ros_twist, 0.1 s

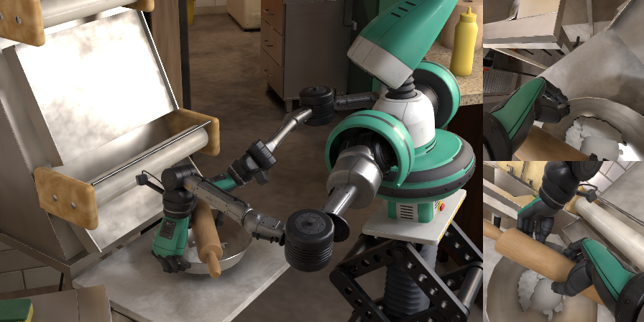R 392 381 958, 13 32 -94, 71 63 31, 51, tips 15 9 124, 21 75 125, 4 75 125, -13 75 122, -27 75 109. L 391 489 918, 0 -43 -90, -1 -90 43, 0, tips 15 -40 124, 21 -52 125, 4 -54 125, -13 -48 122, -27 -50 109. Camera -403 1542 1842, 45 -77 -45, -86 -50 0

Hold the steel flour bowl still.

right_twist: {linear: {x: -0.011, y: -0.008, z: -0.002}, angular: {x: 0.00, y: 0.00, z: 0.00}}
right_gripper: {position: 0.054}
right_thumb: {thumb_x: 0.001, thumb_y: -0.022, thumb_z: 0.000}
right_index: {index_x: 0.000, index_y: 0.017, index_z: 0.000}
right_middle: {middle_x: -0.002, middle_y: 0.010, middle_z: 0.000}
right_ring: {ring_x: 0.000, ring_y: 0.000, ring_z: 0.000}
right_little: {little_x: 0.000, little_y: 0.011, little_z: 0.000}
left_twist: {linear: {x: 0.000, y: 0.000, z: 0.000}, angular: {x: 0.00, y: 0.00, z: 0.00}}
left_gripper: {position: 0.000}
left_thumb: {thumb_x: 0.000, thumb_y: 0.000, thumb_z: 0.000}
left_index: {index_x: 0.000, index_y: 0.000, index_z: 0.000}
left_middle: {middle_x: 0.000, middle_y: 0.000, middle_z: 0.000}
left_ring: {ring_x: 0.000, ring_y: 0.000, ring_z: 0.000}
left_little: {little_x: 0.000, little_y: 0.000, little_z: 0.000}
